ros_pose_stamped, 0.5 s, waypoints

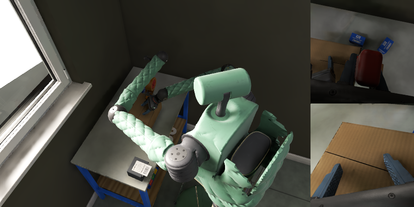R 709 -100 140, 49 59 -65, 77 -64 0, 78. L 785 -252 358, 50 26 -83, 34 -94 -8, 22. Base. Camera -194 613 1597, 46 -43 -77, -74 -67 -7
right_pose: {position: {x: 0.7087, y: -0.1003, z: 0.1395}, orientation: {x: -0.822, y: -0.385, z: -0.379, w: 0.179}}
right_gripper: {position: 0.0780}
left_pose: {position: {x: 0.7849, y: -0.2523, z: 0.3581}, orientation: {x: -0.943, y: -0.156, z: -0.281, w: 0.090}}
left_gripper: {position: 0.0219}
base: {forward: 0.0000, left: 0.0000, turn_left: 0.000}

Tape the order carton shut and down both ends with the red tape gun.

right_pose: {position: {x: 0.6867, y: -0.1340, z: 0.1496}, orientation: {x: -0.862, y: -0.307, z: -0.379, w: 0.141}}
right_gripper: {position: 0.0527}
left_pose: {position: {x: 0.7834, y: -0.2464, z: 0.3560}, orientation: {x: -0.943, y: -0.157, z: -0.280, w: 0.086}}
left_gripper: {position: 0.0000}
base: {forward: 0.0000, left: 0.0000, turn_left: -0.001}
